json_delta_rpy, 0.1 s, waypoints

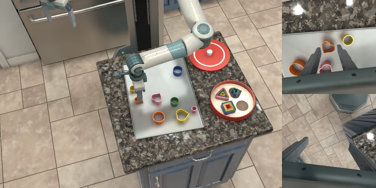R 469 -230 235, 0 0 -100, 0 100 0, 128. L 668 249 56, 0 0 -100, -84 -54 0, 51. Base. Camera 1483 633 1481, -49 -22 -84, -33 94 -6

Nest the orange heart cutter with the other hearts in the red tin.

{"right": {"position": {"x": -0.2, "y": 0.5, "z": 0.1}}, "left": {"position": {"x": -1.1, "y": 2.3, "z": -13.8}, "rotation": {"roll": 0.0, "pitch": 0.1, "yaw": -0.4}}}
